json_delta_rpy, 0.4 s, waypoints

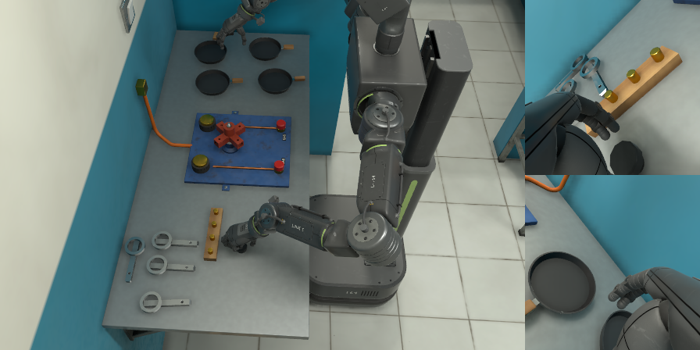R 502 -393 117, 0 0 -100, 97 26 0, 68, tips 13 -1 105, 20 80 105, 5 80 105, -8 34 55, -18 33 50. L 417 365 26, 0 0 -100, -100 0 0, 50, tips 13 -8 105, 20 -70 105, 5 -71 105, -8 -34 55, -17 -33 50. Base. Camera 321 1041 1279, 3 -59 -81, -100 -5 0

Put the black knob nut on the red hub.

{"right": {"position": {"x": -0.4, "y": 0.1, "z": 0.2}, "thumb": {"thumb_x": 0.1, "thumb_y": -0.3, "thumb_z": 0.0}, "index": {"index_x": 0.0, "index_y": 0.2, "index_z": 0.0}, "middle": {"middle_x": 0.0, "middle_y": -0.3, "middle_z": 0.0}, "ring": {"ring_x": 0.0, "ring_y": 0.0, "ring_z": -0.2}, "little": {"little_x": 0.2, "little_y": 0.0, "little_z": 0.1}}, "left": {"position": {"x": -0.2, "y": 0.0, "z": -14.3}, "thumb": {"thumb_x": 0.1, "thumb_y": -0.1, "thumb_z": 0.0}, "index": {"index_x": 0.0, "index_y": -0.1, "index_z": 0.0}, "middle": {"middle_x": 0.0, "middle_y": 0.1, "middle_z": 0.0}, "little": {"little_x": 0.2, "little_y": 0.0, "little_z": 0.2}}}
